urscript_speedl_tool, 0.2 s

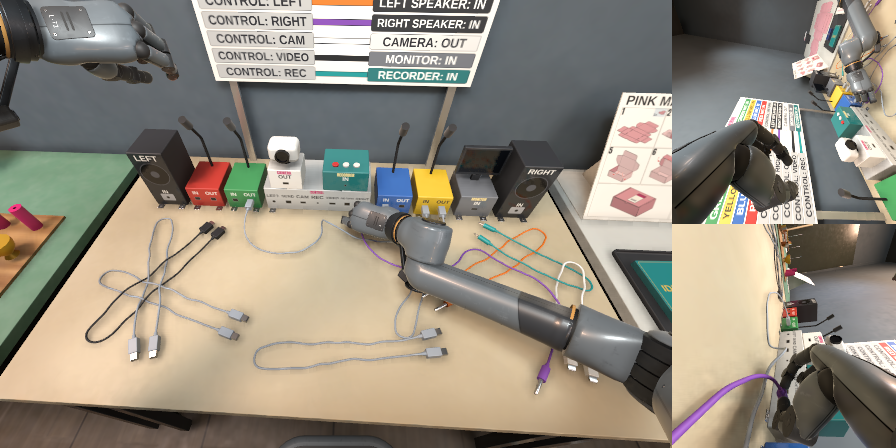R 64 565 488, -1 68 74, -95 -23 20, 1, tips 18 34 108, 25 58 108, 6 45 63, -14 43 57. L -264 199 457, 5 68 73, -95 26 -18, 11, tips 16 -27 124, 25 -65 125, 6 -44 74, -13 -41 66. Base. Head 0 50. Camera 600, 0 77 64, 100 0 0

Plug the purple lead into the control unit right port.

speedl(in_tool([0.001, -0.002, 0.007, 0.00, 0.00, 0.00]), a=5) # right
rq_move(255) # right
set_thumb([-0.006, -0.034, 0.023]) # right
set_index([0.000, 0.029, 0.024]) # right
set_middle([0.000, 0.000, -0.005]) # right
set_ring([0.000, 0.000, 0.000]) # right
speedl(in_tool([0.000, 0.000, 0.000, 0.00, 0.00, 0.00]), a=5) # left
rq_move(226) # left
set_thumb([0.000, 0.000, 0.000]) # left
set_index([0.000, 0.000, 0.000]) # left
set_middle([0.000, 0.000, 0.000]) # left
set_ring([0.000, 0.000, 0.000]) # left
set_base([0.000, 0.000, 0.00])
set_head([0.00, 0.00])
